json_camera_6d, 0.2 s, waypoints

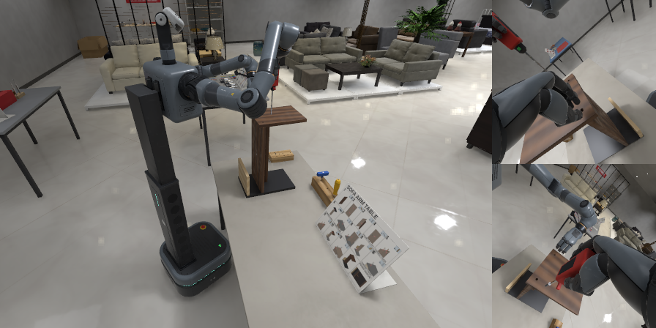R 131 -429 1218, 0 81 58, -31 -56 77, 35, tips 17 24 123, 26 75 124, 6 76 124, -15 70 121. L 36 -373 1497, 3 89 45, -20 -44 88, 11, tips 17 -33 124, 25 -60 125, 6 -60 125, -14 -60 120. Base. Camera 1799, -1 -83 -56
{"right": {"position": [0.131, -0.429, 1.218], "rotation": [-0.952, 0.182, -0.246, -0.306, -0.555, 0.774], "gripper": 0.035, "thumb": [0.017, 0.024, 0.123], "index": [0.026, 0.075, 0.124], "middle": [0.006, 0.076, 0.124], "ring": [-0.015, 0.070, 0.121]}, "left": {"position": [0.036, -0.373, 1.497], "rotation": [-0.980, 0.118, -0.162, -0.198, -0.437, 0.877], "gripper": 0.011, "thumb": [0.017, -0.033, 0.124], "index": [0.025, -0.060, 0.125], "middle": [0.006, -0.060, 0.125], "ring": [-0.014, -0.060, 0.120]}, "base": [0.000, 0.000, 0.000]}

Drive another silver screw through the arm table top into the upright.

{"right": {"position": [0.114, -0.435, 1.224], "rotation": [-0.897, 0.258, -0.360, -0.443, -0.523, 0.729], "gripper": 0.021, "thumb": [0.024, 0.068, 0.103], "index": [0.024, 0.046, 0.115], "middle": [0.006, 0.059, 0.119], "ring": [-0.015, 0.070, 0.121]}, "left": {"position": [0.036, -0.361, 1.505], "rotation": [-0.979, 0.117, -0.165, -0.200, -0.438, 0.876], "gripper": 0.011, "thumb": [0.017, -0.033, 0.124], "index": [0.025, -0.060, 0.125], "middle": [0.006, -0.060, 0.125], "ring": [-0.014, -0.060, 0.121]}, "base": [0.000, 0.000, 0.000]}
